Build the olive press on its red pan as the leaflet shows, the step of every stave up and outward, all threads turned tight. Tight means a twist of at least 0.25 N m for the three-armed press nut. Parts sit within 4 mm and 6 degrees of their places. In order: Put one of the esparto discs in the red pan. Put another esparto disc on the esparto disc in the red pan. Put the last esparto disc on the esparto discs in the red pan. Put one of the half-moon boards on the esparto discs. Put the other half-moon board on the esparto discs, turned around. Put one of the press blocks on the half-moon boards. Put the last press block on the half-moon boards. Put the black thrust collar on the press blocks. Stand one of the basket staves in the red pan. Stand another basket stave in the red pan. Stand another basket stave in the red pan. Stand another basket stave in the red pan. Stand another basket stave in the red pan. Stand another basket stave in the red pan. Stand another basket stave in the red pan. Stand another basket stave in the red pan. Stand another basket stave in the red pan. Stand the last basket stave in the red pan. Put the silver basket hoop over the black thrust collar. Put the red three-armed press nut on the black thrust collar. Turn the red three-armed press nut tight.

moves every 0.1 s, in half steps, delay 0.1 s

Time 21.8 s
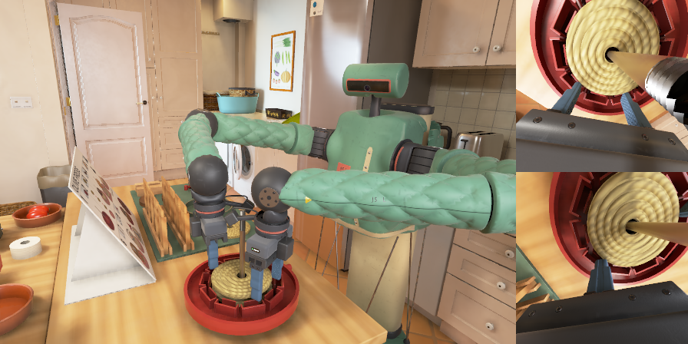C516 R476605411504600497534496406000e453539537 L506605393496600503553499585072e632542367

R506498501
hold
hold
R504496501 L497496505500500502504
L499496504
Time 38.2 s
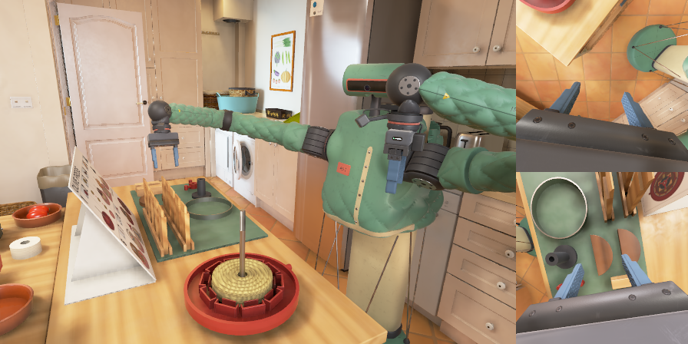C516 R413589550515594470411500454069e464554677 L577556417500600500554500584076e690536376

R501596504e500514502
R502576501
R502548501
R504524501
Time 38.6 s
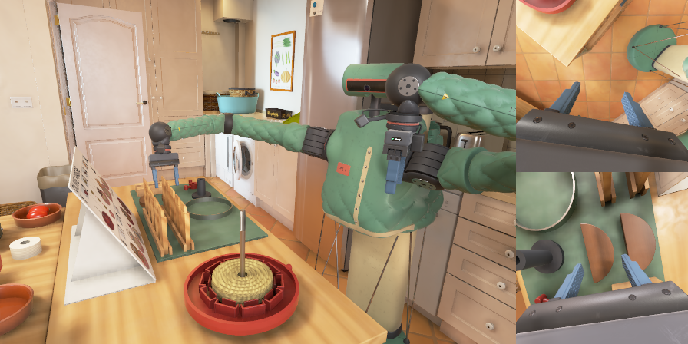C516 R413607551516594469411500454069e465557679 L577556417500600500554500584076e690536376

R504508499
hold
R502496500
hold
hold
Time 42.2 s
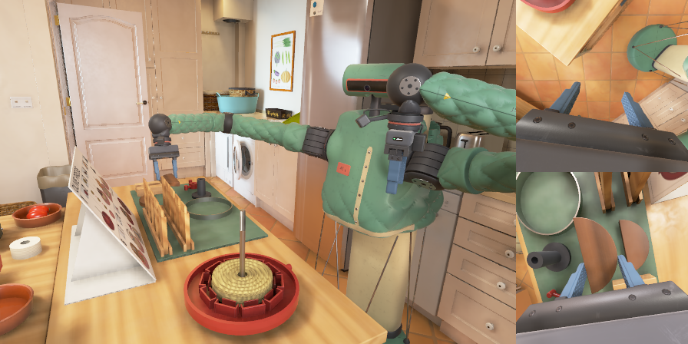C516 R413590549515594470411500455056e463552677 L577556417500600500554500584076e691536376

R528420444
R538442419500498500500
R548458400500496500500e460460427
R553468393
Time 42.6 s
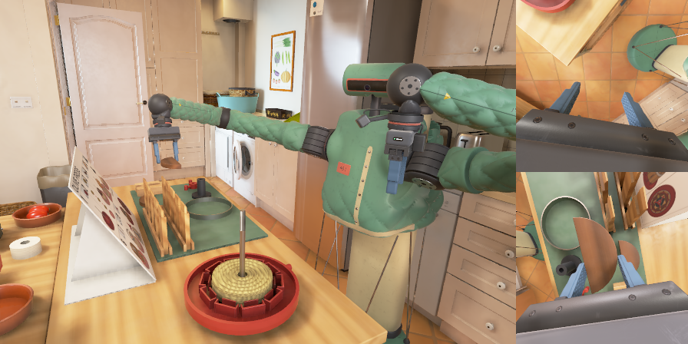C516 R420575535516594470411500454056e456545665 L577556417500600500554500584076e691536376

R554470389500498502500 L504498501
R554472389498496500500
R554472389e464462402
R552472389500498500500e467460397
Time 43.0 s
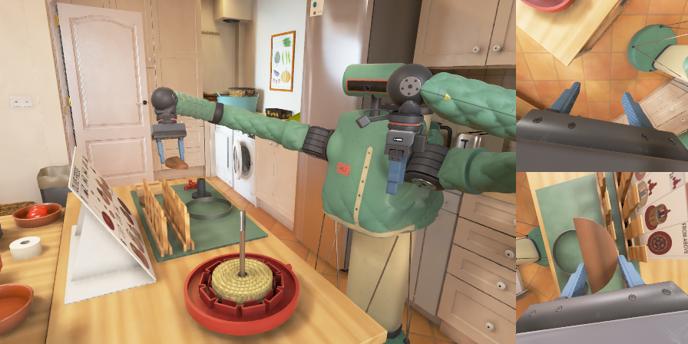C516 R431569511517594471412500452056e449537646 L577556417500600500554500584076e691537376

R552472389500496500500e470464392
R553472387e475464387
R550472391498498500500e481466387
R553472393e485470386
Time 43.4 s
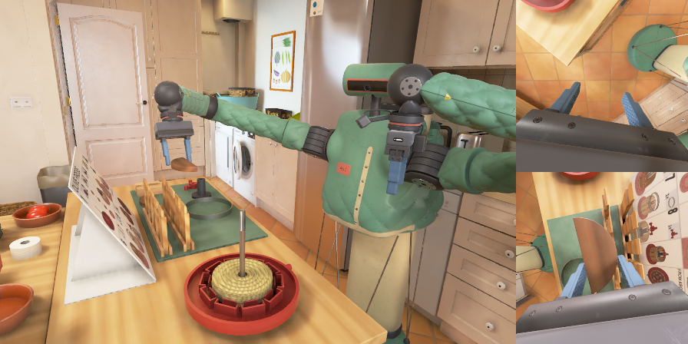C516 R443563485517594471413501450056e444528623 L577556416500600500554500584076e691537376

R552472391498496500500e489474383
R552472389e494474378
R550472391498498500500e500474381
R551472393498498500500e507478381
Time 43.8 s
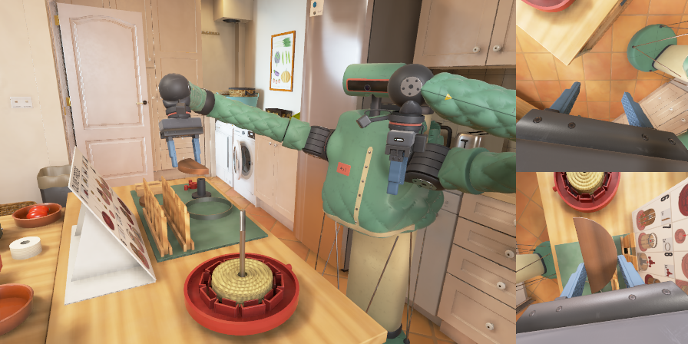C516 R454558460518594472415500448056e443521599 L577556416500600500554500584076e691536376

R552470391498496500500e512480376
R552472391e518482375
R551472393498498500500e522484376
R549472394498498500500e528488376
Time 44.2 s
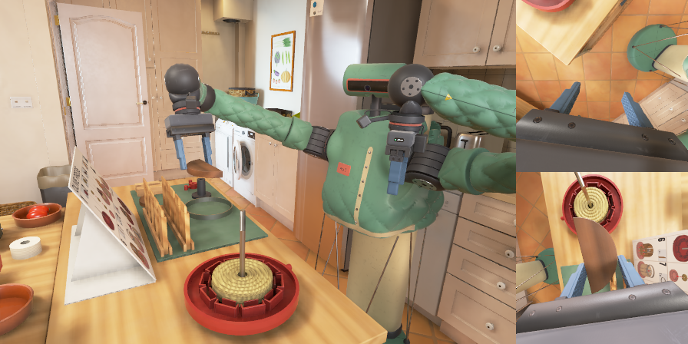C516 R466552435518594472416500446056e448515574 L577556416500600500554500584076e691536376

R550472391498496500500e535490372
R549476396e539494380
R547488403498498500500e539502386
R538508419e532514402
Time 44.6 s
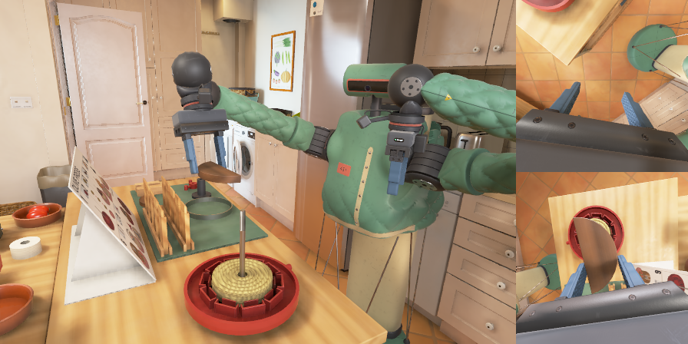C516 R477548411519594472417500444056e456512550 L577556416500600500554500584076e691536376

R526542445498498500500e518530428
R513574470e503542452
R505602488e491556469
R500614500e484562483
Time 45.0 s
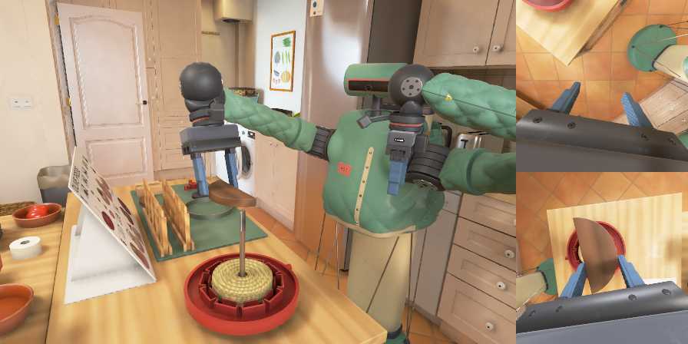C516 R482560399519594472418500443056e457519541 L577556416500600500554500584076e690536376

R499618504e484562485
R501618504500500500500
R503602503
R501580504
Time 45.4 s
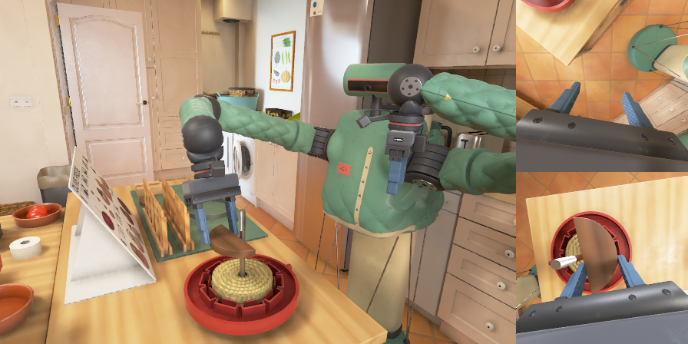C516 R482587399519594473418500443056e453530540 L577556416500600500554500584076e691536376

R501550504
R501522504
R501506504
hold
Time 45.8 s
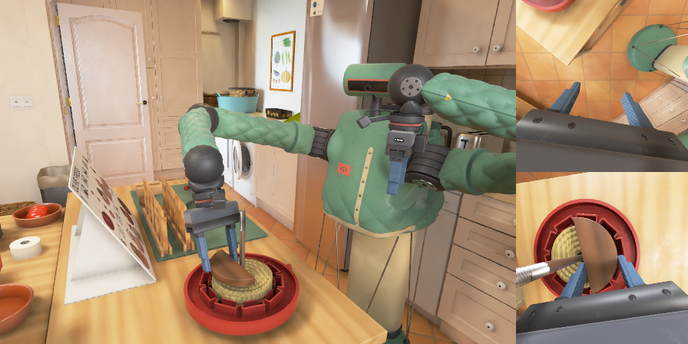C516 R482597400519594472418500443056e452534540 L577556416500600500554500584076e691536376

hold
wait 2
R499496504
R499496506
hold
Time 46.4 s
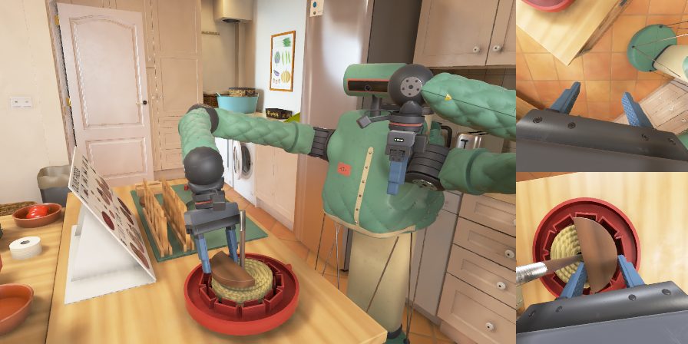C516 R482597400519594472418500443056e452534541 L577556416500600500554500584076e691536376

hold
hold
R503500503
R503504503500502500500
R503510505
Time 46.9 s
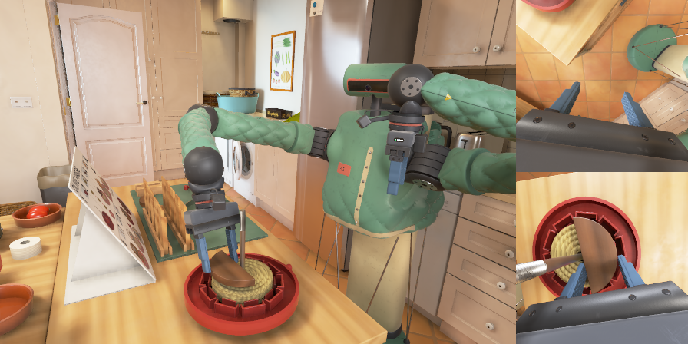C516 R482598400519594472418500443056e452535541 L577556416500600500554500584076e691536376

R505514505500502498500
R503512503
R500506502
hold
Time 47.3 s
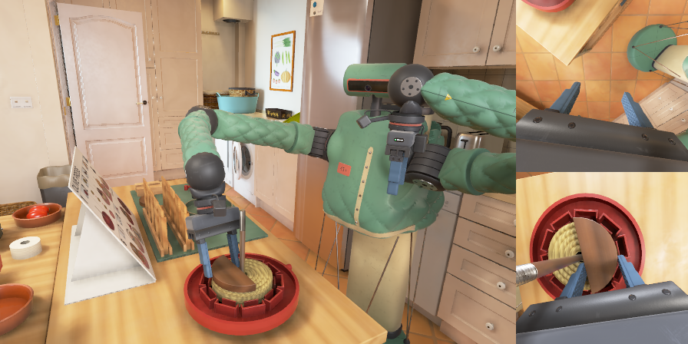C516 R483601400520594472417501444057e452536541 L577556416500600500554500584076e691536376

hold
R501498504500500500513
hold
hold
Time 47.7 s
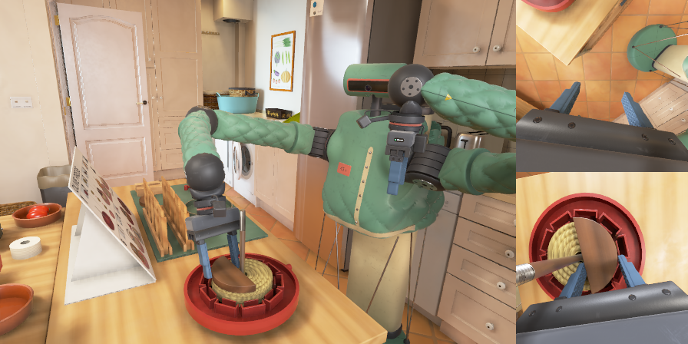C516 R483601400520594472417501444069e452536541 L577556416500600500554500584076e691536376

R500492502
R500476502
R501456504
R499430506500502500500e510474491
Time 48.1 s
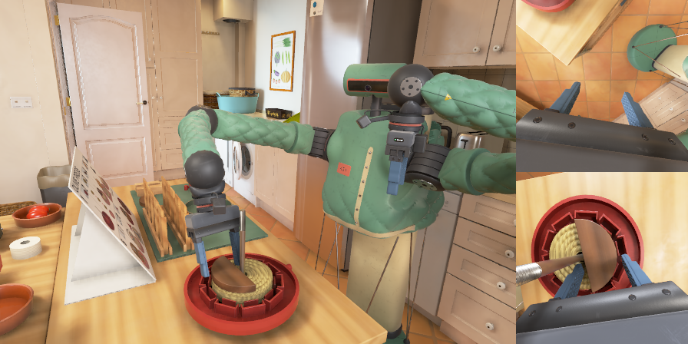C516 R483596400520594472417501444069e452534541 L577556416500600500554500584076e691536376

R496412511502506500500e513460495
R486412526506516499500
R472428548511528495500
R455454572517546492500
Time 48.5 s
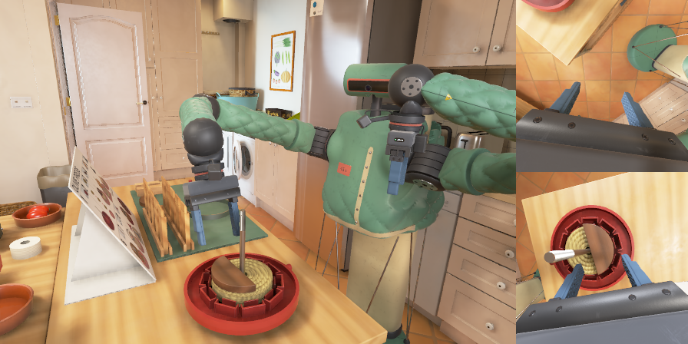C516 R479579406518595474411504455069e453523546 L578556416500600500554500584076e691536376

R442476594520562491500
R435490606522570491500e489466568
R433496608523572493500e492468570
R432498613523574494500e494470571
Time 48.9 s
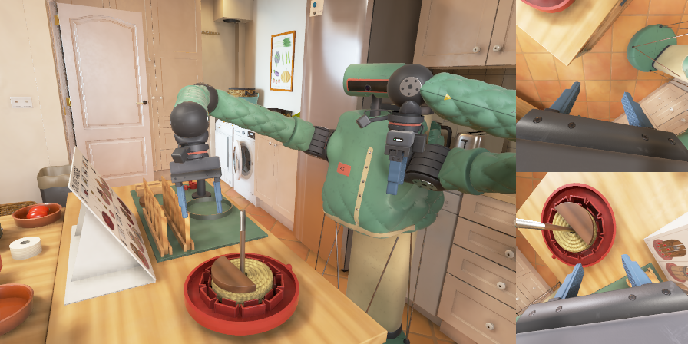C516 R465576427513598482401514506069e450515564 L577556416500600500554500584076e691536376

R433500615521576495500e496470571
R434498610520576497500
R432498611520576499500
R430500613519578502500
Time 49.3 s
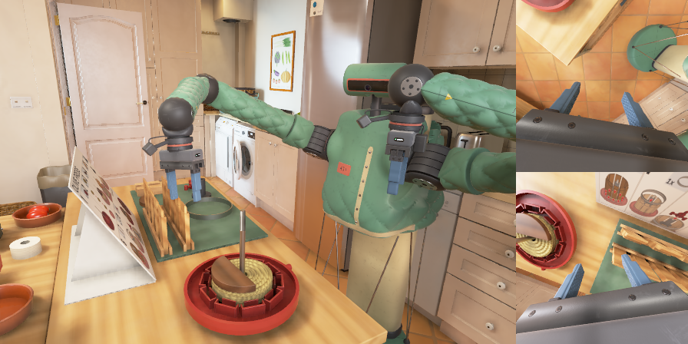C516 R450577451507599491422511562069e450507583 L577556416500600500554500584076e691536376

R430500613517578504500e508474562
R434498610515576505500e511474557
R434496612516576506500e511478555
R432498613514576509500e505494556
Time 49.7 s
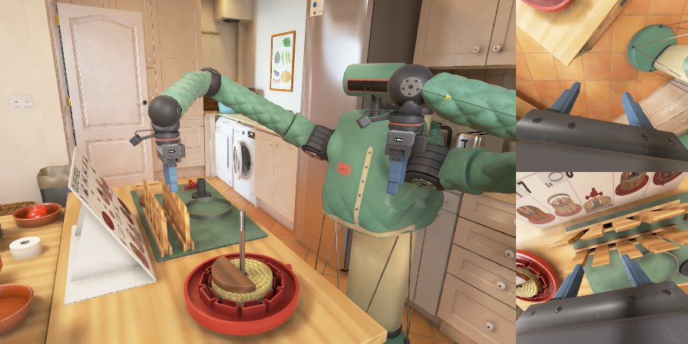C516 R435577476502600501471500596069e452501600 L577556416500600500554500584076e691536376

R430498613513576511500e496518561
R430500613513576511500e486540563
R430500611511576514500e489536558
R432500611510576516500e491538558
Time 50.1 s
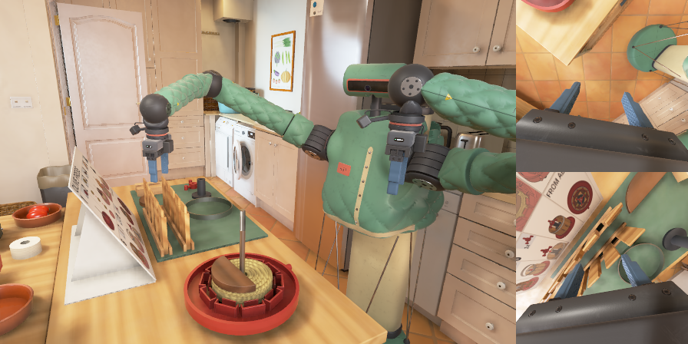C516 R419577500496599510530491595069e451506617 L577556416500600500554500584076e691536376

R434498610509576519500e497532556
R432502611509576519500e502524551
R436508604507570519500e497538546
R448528584504556518500e490548535
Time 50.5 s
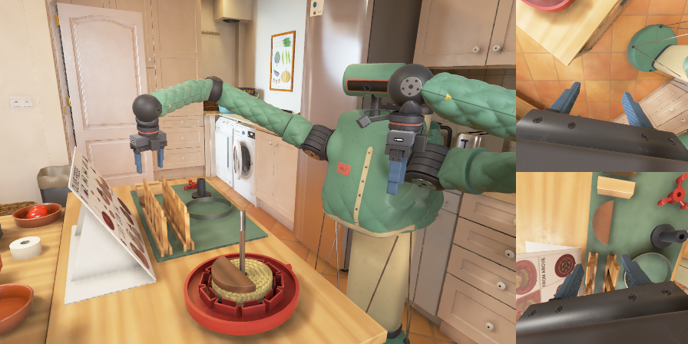C516 R404578523491598519577495563069e452513632 L577556416500600500554500584076e691537376

R461554563503540514500e490538519
R478584538504524509500e488532503
R492600516501512506500e481542488
R499594504500504502500e477558489
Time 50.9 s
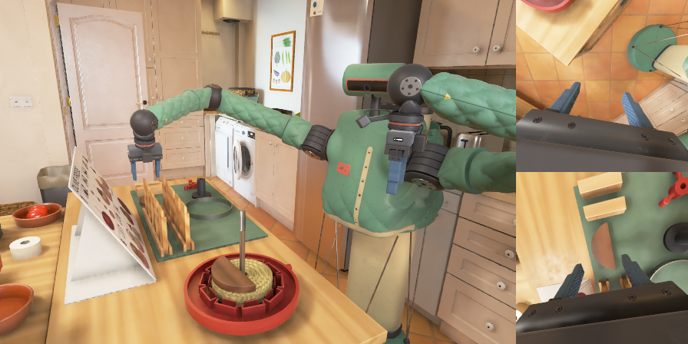C516 R399595532488597523589500545069e450522637 L577556417500600500554500584076e691536376

R500578502e479556489
R502550501
R502524501
R502506501
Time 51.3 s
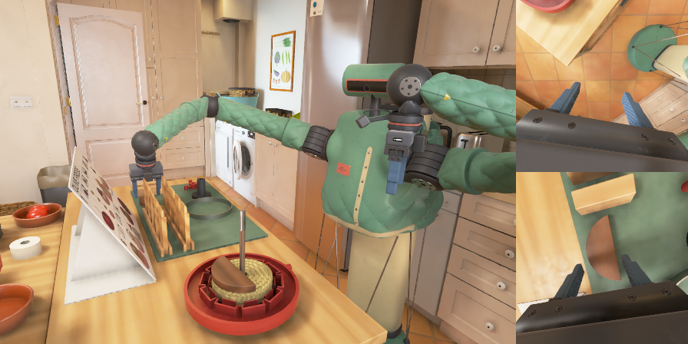C516 R398608532488597523589500545069e447530637 L577556417500600500554500584076e691537376

hold
hold
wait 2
R502498501
hold
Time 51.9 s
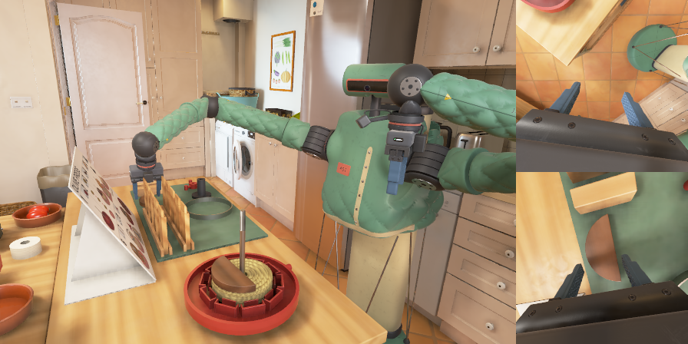C516 R399608532488597523589500545069e447530637 L577556417500600500554500584076e691537376

R504500499
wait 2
R500496502
hold
R500500502
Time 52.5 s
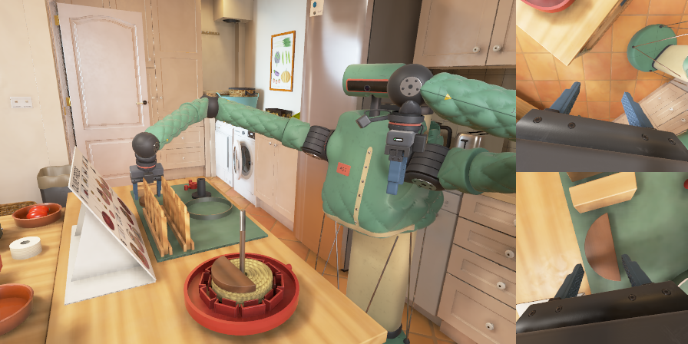C516 R399609532488597523589500545069e447530637 L577556417500600500554500584076e691537376

R500504502
R502512501
R502524501
R500526502
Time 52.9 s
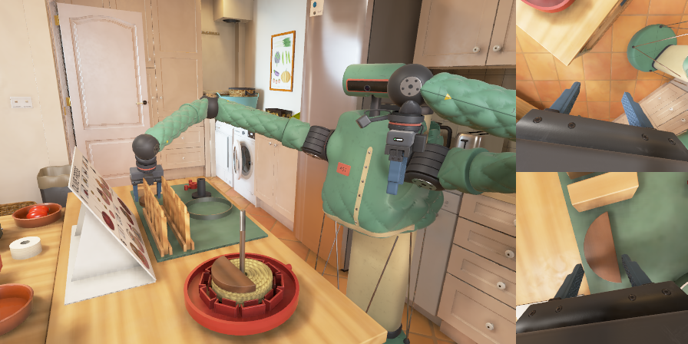C516 R399612532488597523589500545069e447531636 L577556417500600500554500584076e691537376

R500518502
R500510502
hold
R502498501
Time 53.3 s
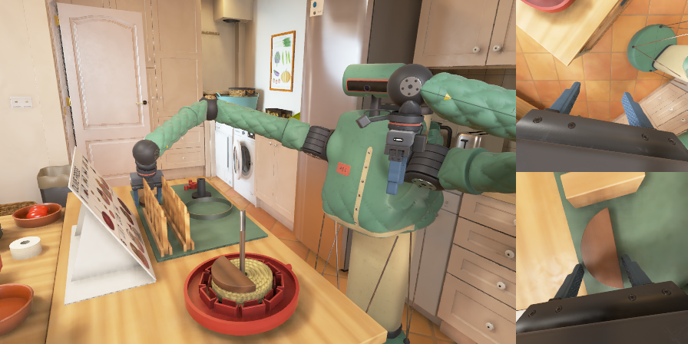C516 R399615532488597523589500545069e446533636 L577556417500600500554500584076e691537376

hold
hold
R500498502500500500485
hold
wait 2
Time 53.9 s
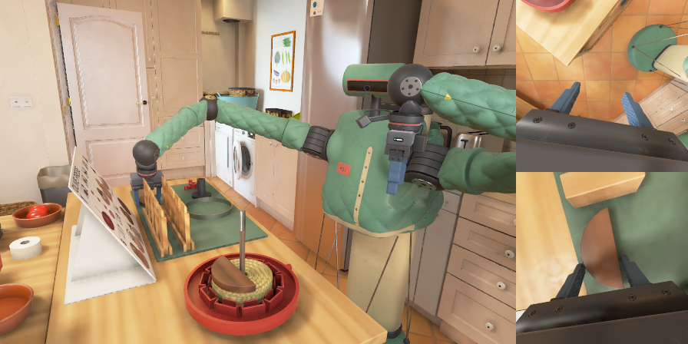C516 R399615532488597523589500545057e446533636 L577556417500600500554500584076e691537376

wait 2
R502488501
R502476501
R502450500
R500426502e504474493
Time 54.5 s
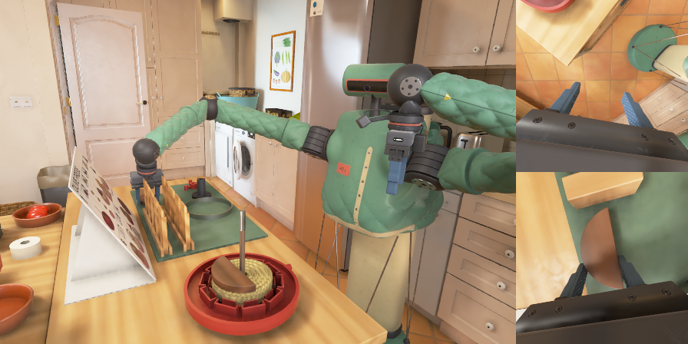C516 R399612532488597523589500545057e447531637 L577556417500600500554500584076e691537376

R500398502e509462496
R502382501e509464494
R505378497500498500500e510460489
R510386491500492498500
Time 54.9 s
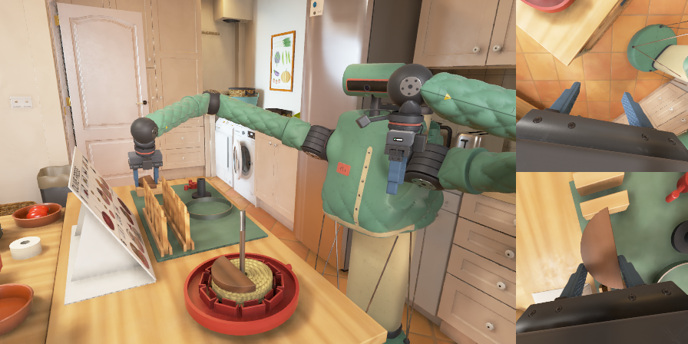C516 R399590532488597523589500546057e450523638 L577556417500600500554500584076e691537376

R523398474501480494500
R538424454500466490500
R556448431499450486500
R570468415498436482500e490482439
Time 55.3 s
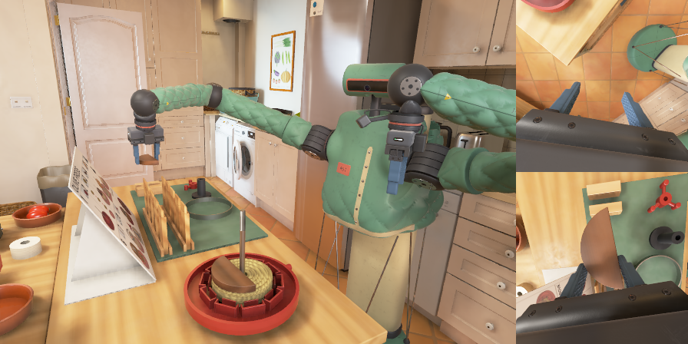C516 R405570524490597520578495563057e450516632 L577556417500600500554500584076e691536376

R579480409495428481500e488484433
R584482404493424481500e487490429
R582482402494424483500
R582484402492424485500
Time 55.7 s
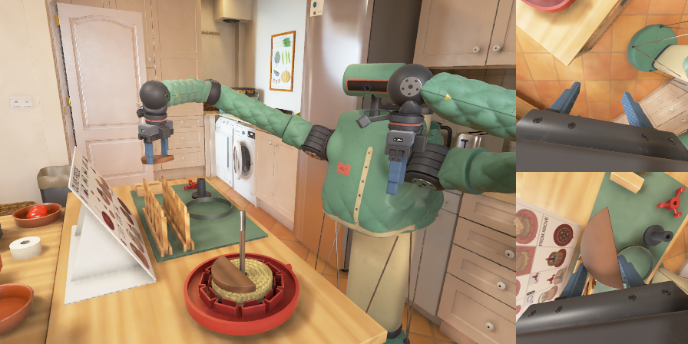C516 R422566503494599513532490594057e449513619 L577556416500600500554500584076e691537376

R582484402490424486500
R580484405491426488500e489502420
R580484405489424490500e492500415
R584482404487422491500e492506414
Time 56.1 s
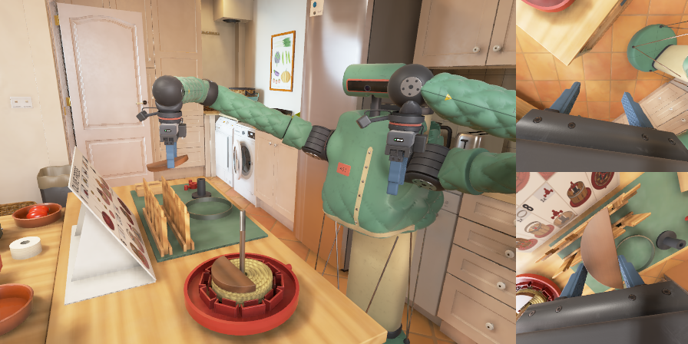C516 R440563481499600505474495596057e447513603 L577556416500600500554500584076e691536376

R582482404488424493500e493512411
R580484405486426493500e497514408
R582484402485422495500
R580482405485424497500
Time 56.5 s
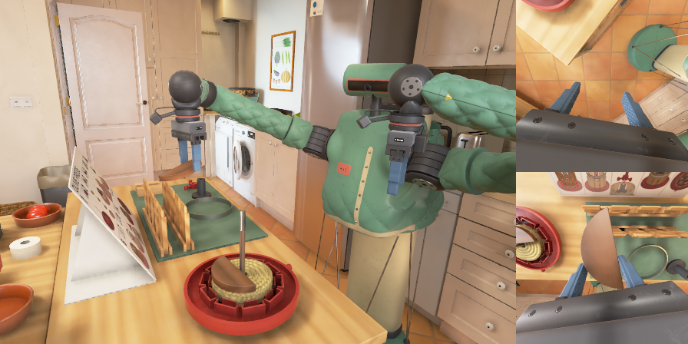C516 R459560459504600497424505565057e446514585 L577556416500600500554500584076e691536376

R580482405483424498500
R582482402482424500500e509522399
R582482404482424502500e515518398
R582482404481424505500e519522397
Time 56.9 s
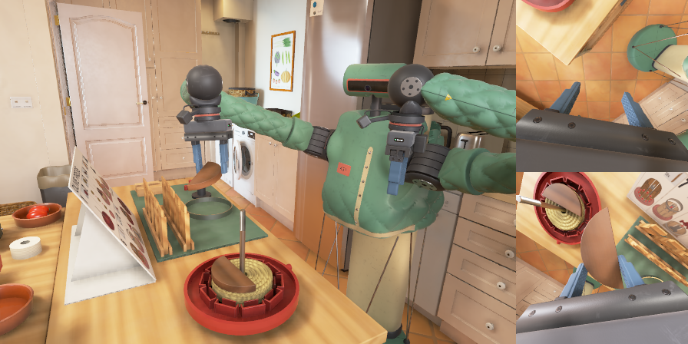C516 R477556437509599489401510511057e449518564 L577556416500600500554500584076e691536376

R577486410481428505500e520528401
R572494415481432505500e521532405
R560516430483444506500e516536422
R544546451487460505500e509546442
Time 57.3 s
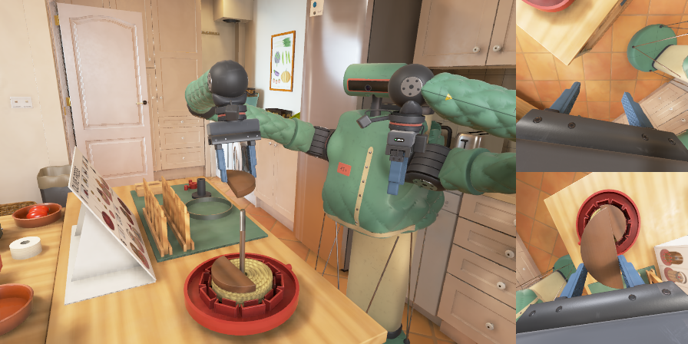C516 R494555417514597482410504457057e453523546 L577556416500600500554500584076e691536376

R524576472492476502500e498556466
R510602489496490501500
R502616500
R501614504
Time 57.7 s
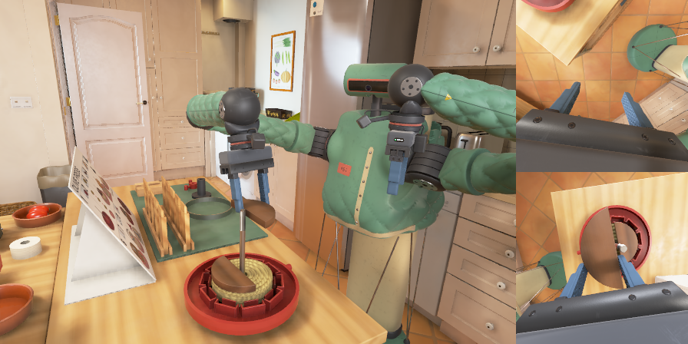C516 R499574411515597479418500443057e451534543 L577556416500600500554500584076e690536376

R501600504
R501578504
R501550504500498500500
R501524504
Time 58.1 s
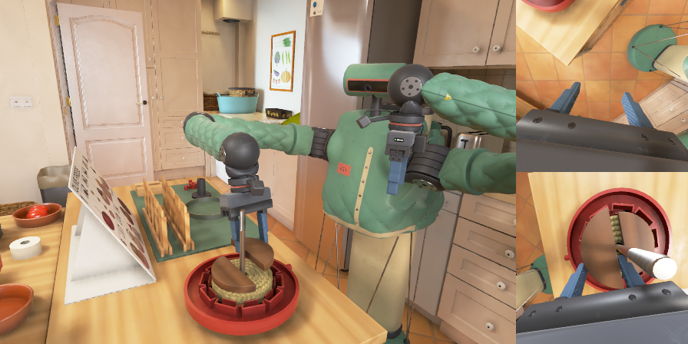C516 R499595411515597479418500443057e449544542 L577556416500600500554500584076e691536376

R500506502
hold
hold
R501496504
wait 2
R499496506
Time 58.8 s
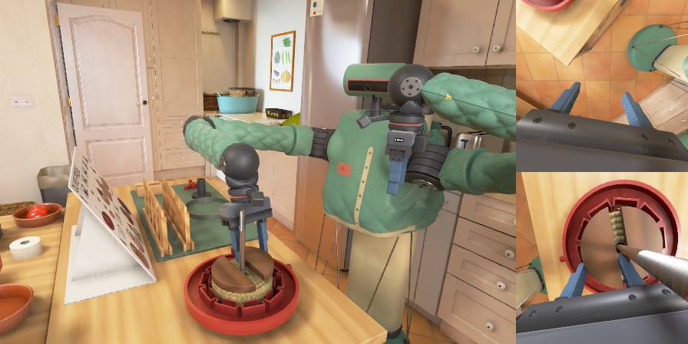C516 R499597411515597479418500443057e449545542 L577556416500600500554500584076e691536376

hold
hold
hold
R500500500
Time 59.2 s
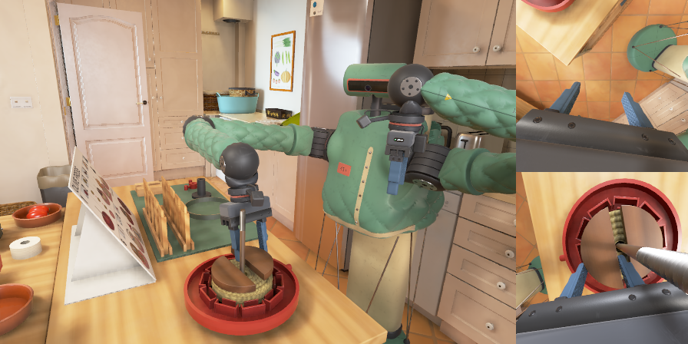C516 R498597411515597479418500443057e449545543 L577556416500600500554500584076e691536376

R500504500
R500510500498500500500
R498512500e504508489
R499510502
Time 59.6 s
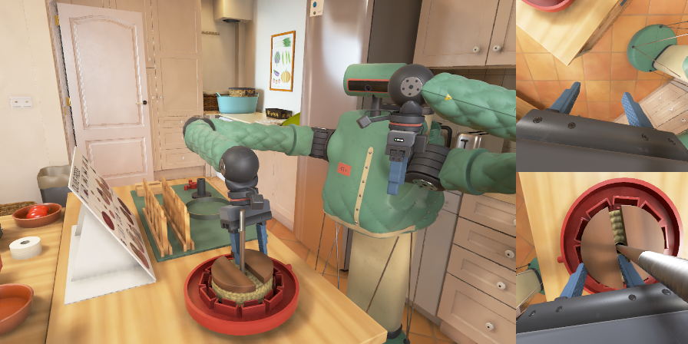C516 R498600411515597479418500443057e449545543 L577556416500600500554500584076e691536376

R500504502
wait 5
R500498502
hold
hold
R500496502500500500509
hold
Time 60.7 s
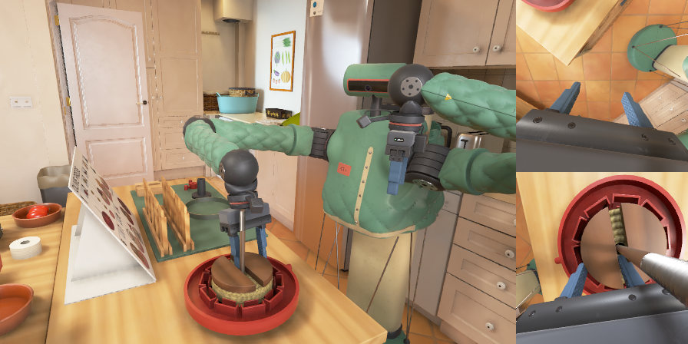C516 R498601411515597479418500443057e449546542 L577556416500600500554500584076e691536376

hold
R501492504
R501476504
R497458507
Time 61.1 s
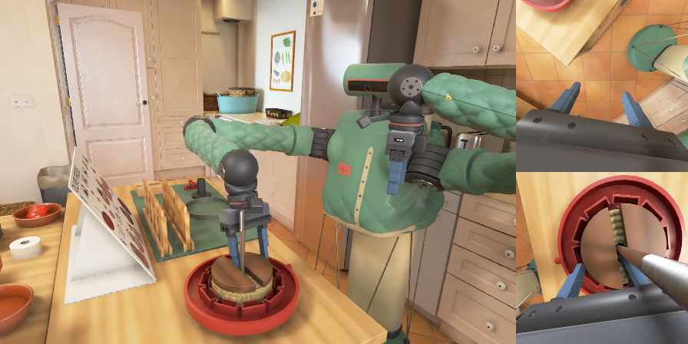C516 R498600411515597479418500443066e449545542 L577556416500600500554500584076e691536376

R490444519500504500500
R478436536502512501500
R461444563504520501500
R446458585504526499500
